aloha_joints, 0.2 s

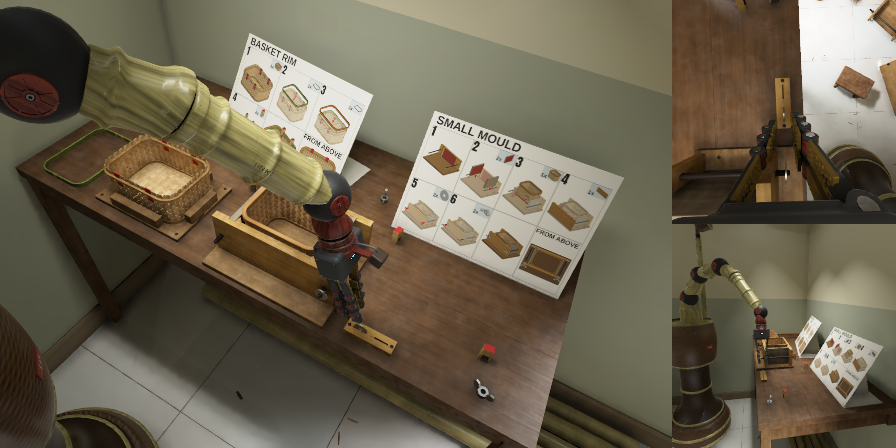R joints 8 43 26 66 -21 35 -115, 772 -158 75, 16 -24 -96, -83 -56 0, 22. Torso joints 288. Base. Camera 474 -556 869, 34 57 -75, 89 -45 6
[0.133, 0.754, 0.447, 1.158, -0.374, 0.614, -2.005, 0.17, 0.288, 0.000, 0.000, 0.000]

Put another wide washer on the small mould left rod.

[0.141, 0.808, 0.445, 1.121, -0.380, 0.599, -2.005, 0.17, 0.288, 0.000, 0.000, 0.000]
